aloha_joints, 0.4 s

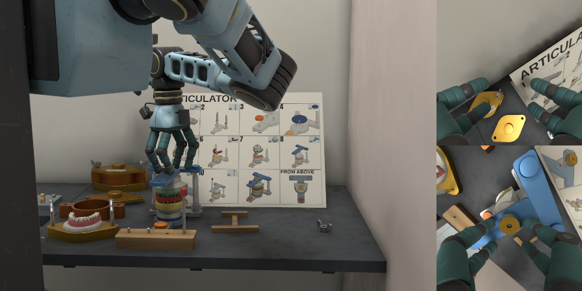R joints 57 -3 -81 85 56 -99 83, 364 96 135, 0 -5 -100, 100 1 0, 36, tips 19 -26 132, 19 26 131, -19 26 131, -19 -26 131. L joints 81 78 -87 126 -130 68 -33, 512 320 270, 60 12 -79, 5 -99 -11, 49, tips 18 33 116, 19 -33 116, -19 -32 116, -19 32 116. Torso joints 843. Base. Camera -428 -743 398, 73 65 -19, 66 -75 -1
[1.410, 1.365, -1.525, 2.203, -2.269, 1.193, -0.574, 0.44, 0.018, 0.033, 0.116, 0.019, -0.033, 0.116, -0.019, -0.032, 0.116, -0.019, 0.032, 0.116, 0.998, -0.054, -1.409, 1.476, 0.971, -1.730, 1.440, 0.32, 0.019, -0.026, 0.132, 0.019, 0.026, 0.131, -0.019, 0.026, 0.131, -0.019, -0.026, 0.131, 0.843, 0.000, 0.000, 0.000]

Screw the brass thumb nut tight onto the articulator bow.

[1.412, 1.366, -1.524, 2.204, -2.267, 1.195, -0.575, 0.44, 0.019, 0.032, 0.116, 0.019, -0.033, 0.116, -0.019, -0.032, 0.116, -0.019, 0.032, 0.117, 1.110, -0.046, -1.508, 1.457, 1.065, -1.619, 0.669, 0.33, 0.019, -0.027, 0.132, 0.019, 0.026, 0.131, -0.019, 0.026, 0.131, -0.019, -0.026, 0.131, 0.842, 0.000, 0.000, 0.000]
